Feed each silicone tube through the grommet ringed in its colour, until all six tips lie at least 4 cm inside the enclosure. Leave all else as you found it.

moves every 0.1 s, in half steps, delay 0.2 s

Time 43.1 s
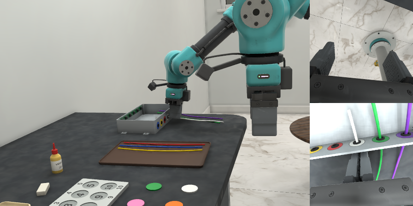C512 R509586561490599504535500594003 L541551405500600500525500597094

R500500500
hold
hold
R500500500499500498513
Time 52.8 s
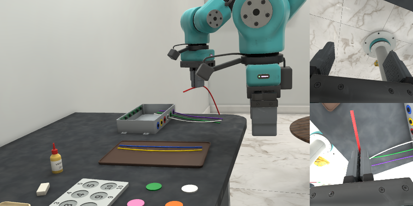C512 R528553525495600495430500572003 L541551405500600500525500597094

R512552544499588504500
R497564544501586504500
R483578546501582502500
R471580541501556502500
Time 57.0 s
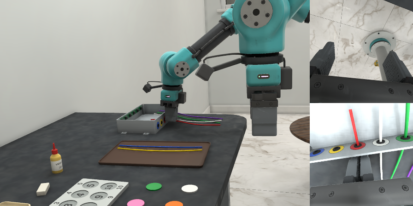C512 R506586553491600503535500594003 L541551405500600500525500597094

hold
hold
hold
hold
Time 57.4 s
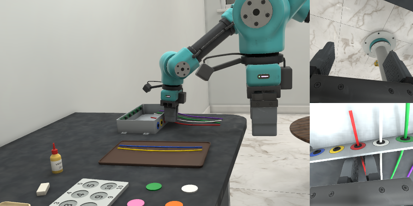C512 R505585553490599504534500594016 L541551405500600500525500597094

hold
R504484499
R509466494501498498500
R517438485501490498500
R522422475499474498500
R526422464498446499500
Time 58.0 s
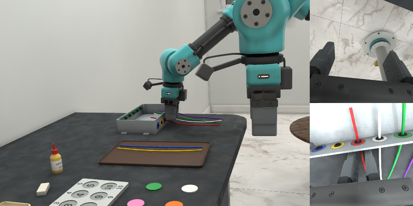C512 R506582553490599504534500594016 L541551405500600500525500597094

R529434453499420496520
R529450445501408496500
R529464437499404496500
R528478433499404496500
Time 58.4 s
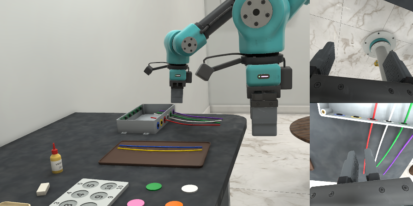C512 R512566545491600500496499600018 L541551405501600500525500597094

R526488427501404498500
R521500424501404498500
R514506426501406498500
R503514425501404498500
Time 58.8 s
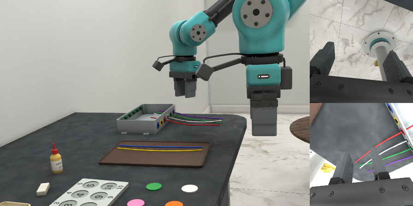C512 R518561530495600496430500571036 L541551405501600500525500597094

R495520427504404499500
R487526429502404499500
R480530433502404499500
R475534436502404499500
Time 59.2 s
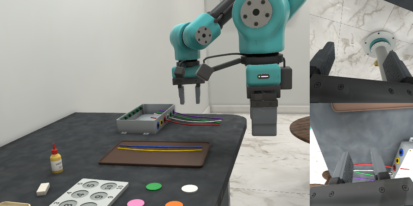C512 R520563514500600496400500506036 L541551405500600500525500597094

R471534437502406501500
R468536440501406502500
R464538441501406502500
R463540446501416504500
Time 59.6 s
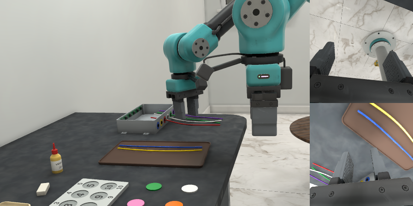C512 R515570500502600499421501438036 L541551405500600500525500597094

R463540448501430504500
R468532457501456502500
R476524471500480500500
R486512485
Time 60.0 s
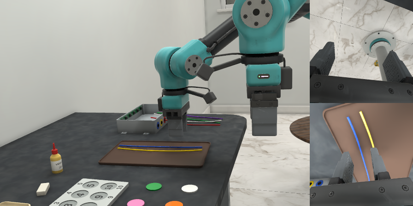C512 R508578489501600500467501405036 L541551405500600500525500597094

hold
R500500500
hold
R500502500500500500476
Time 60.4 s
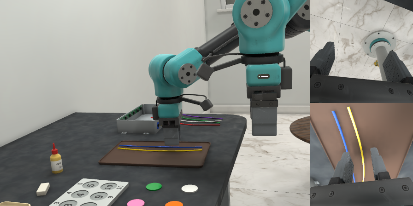C512 R504582483501600501482501402036 L541551405500600500525500597094

R500504500
R500508500499500502500
R500510500
R500510500500502500500
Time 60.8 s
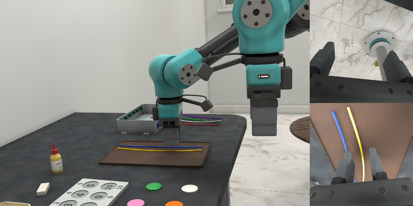C512 R504582483501600501482501402026 L541551405500600500525500597094

R500510500
R500510500
R500510500
R500510500
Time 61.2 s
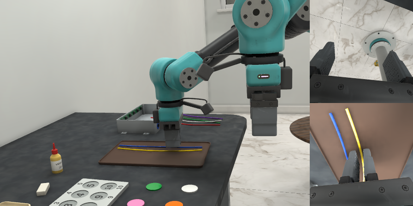C512 R504585483500600500481500402012 L541551405500600500525500597094

R500510500
R500510500
R498510501
R498508501
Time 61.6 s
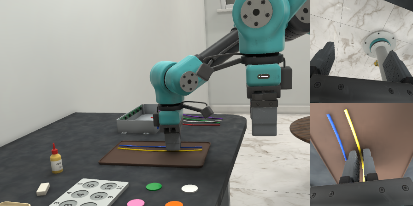C512 R504587483500600500481500402012 L541551405500600500525500597094

R500508500
R502506499
R500506500
R500506500
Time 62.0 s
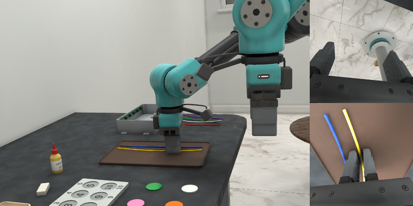C512 R504588483500600500481500402012 L541551405500600500525500597094

R500500500
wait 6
R500498500500500500488
hold
hold
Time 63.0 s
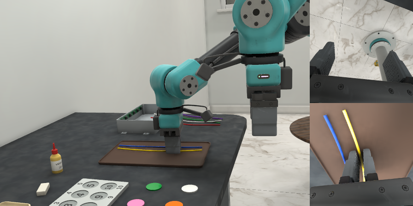C512 R504589483500600500481500402012 L541551405500600500525500597094

hold
hold
hold
R500484500
R501464502
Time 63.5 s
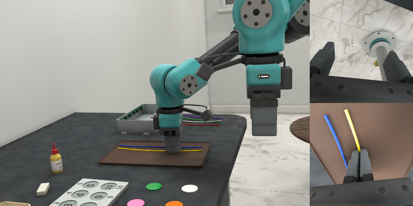C512 R504589483500600500481500402003 L541551405500600500525500597094

R503436503
R503416505500506500500
R507400511499530498500
R512400515499558498500
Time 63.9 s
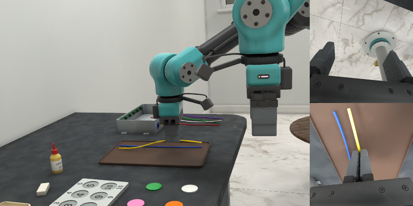C512 R504579483500600500480500402003 L541551405500600500525500597094

R516410521499578498500
R519426524497588497500
R523442533497592497500
R530450542497594497500
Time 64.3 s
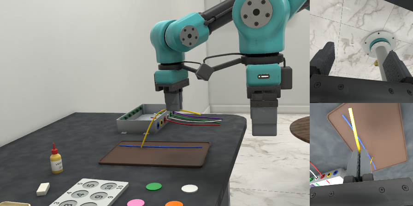C512 R507558487501600499439500421003 L541551405500600500525500597094

R534468549498592499500
R537482554498590499500
R540494558498592499500
R541502560498594499500
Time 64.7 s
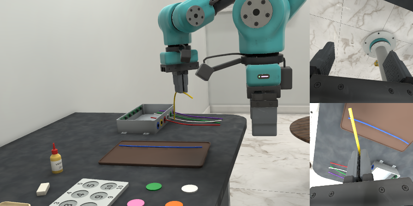C512 R513549497500600496402499480003 L541551405500600500525500597094

R538510558498590501500
R537516561498592501500
R531524556498592501500
R530532558498594501500
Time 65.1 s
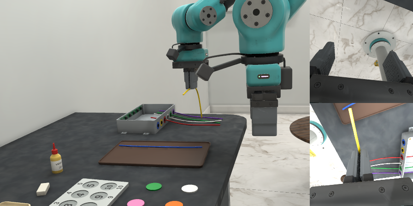C512 R522550510497600495412500547003 L541551405500600500525500597094

R527538555499592502500
R522544552499592504500
R513552548501594502500
R504560547501592502500
